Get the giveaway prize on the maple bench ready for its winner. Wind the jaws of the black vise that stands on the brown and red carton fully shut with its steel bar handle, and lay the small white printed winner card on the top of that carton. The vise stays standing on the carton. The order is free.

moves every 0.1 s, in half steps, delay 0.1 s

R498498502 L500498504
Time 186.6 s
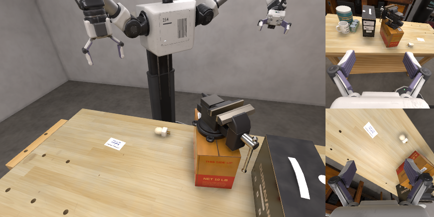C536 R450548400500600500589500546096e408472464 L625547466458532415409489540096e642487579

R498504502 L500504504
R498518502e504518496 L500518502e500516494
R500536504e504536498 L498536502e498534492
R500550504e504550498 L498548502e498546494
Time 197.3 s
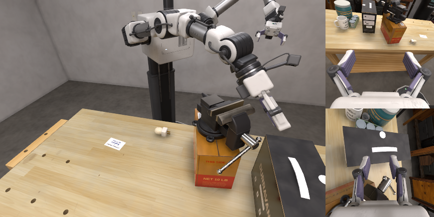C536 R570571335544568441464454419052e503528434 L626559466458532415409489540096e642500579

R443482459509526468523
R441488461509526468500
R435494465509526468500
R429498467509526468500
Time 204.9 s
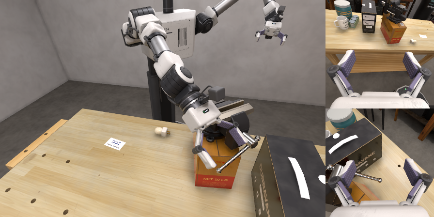C536 R534580317549553431418500442096e482523425 L625559466458532415409489540096e642500580

R481574538
R501568534
R522558512
R536544481
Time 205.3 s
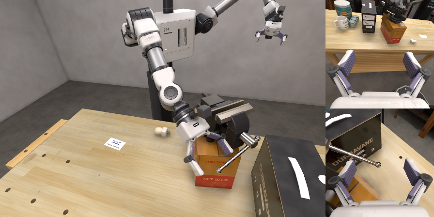C536 R532594322549553431418500442096e480524424 L625559466458532415409489540096e642500579

R523516464
R487474462
R461428473
R464398489
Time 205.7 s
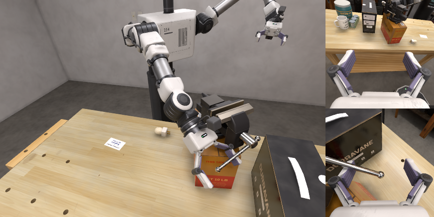C536 R534593315549553431419500442096e482534422 L626559466458532415409489540096e642500580

R492388504
R528392519
R563406533
R587428544
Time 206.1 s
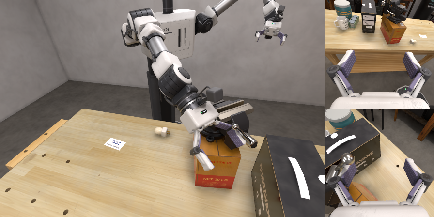C536 R537574317549553431418500442096e483522426 L625559466458532415409489540096e642500579

R593456548
R583484542
R567506535
R561514531
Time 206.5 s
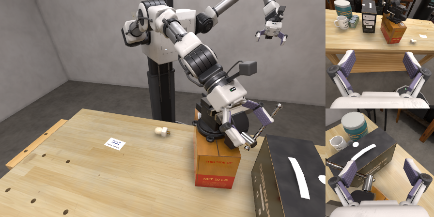C536 R554569325549553431418500443095e493519431 L626559466458532415409489540096e642500579

R538512519
R494500492
R451492469
R429488457
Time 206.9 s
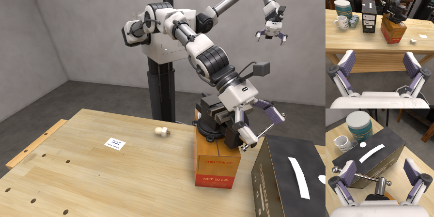C536 R556570324549553431418500442096e494522430 L626559466458532415409489540096e642500580

R419500462
R405518472
R402544486
R416564500
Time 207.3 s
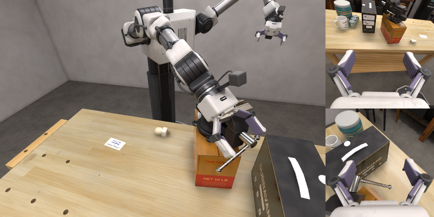C536 R542572317549553431418500442096e487523427 L625559466458532415409489540096e642500579

R438578517
R455582533
R475576538
R497570536
